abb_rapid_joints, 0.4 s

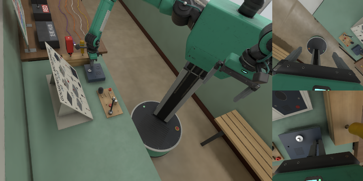R joints 48 93 -106 95 -93 32 38, 260 -663 58, 0 0 -100, -58 -81 0, 8. L joints 108 28 -83 118 112 -96 92, 421 52 536, 0 0 -100, 0 -100 0, 110. Torso joints 784. Base. Camera 919 -108 866, -63 -16 -76, -51 83 25
T_ROB_R: MoveAbsJ [48.0,93.5,-106.1,94.6,-92.8,31.9,37.8], vmax, fine, tool0;
T_ROB_R: g_MoveTo 7.9;
T_ROB_L: MoveAbsJ [108.0,28.2,-82.6,118.2,111.6,-96.2,92.2], vmax, fine, tool0;
T_ROB_L: g_MoveTo 110.0;
Set_torso [783.8];
Set_base [0.0,0.0,0.0];

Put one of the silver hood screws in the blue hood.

T_ROB_R: MoveAbsJ [48.1,94.2,-105.8,95.3,-93.0,32.3,37.8], vmax, fine, tool0;
T_ROB_R: g_MoveTo 0.0;
T_ROB_L: MoveAbsJ [108.0,28.3,-82.6,118.3,111.6,-96.2,92.2], vmax, fine, tool0;
Set_base [0.0,0.1,0.0];
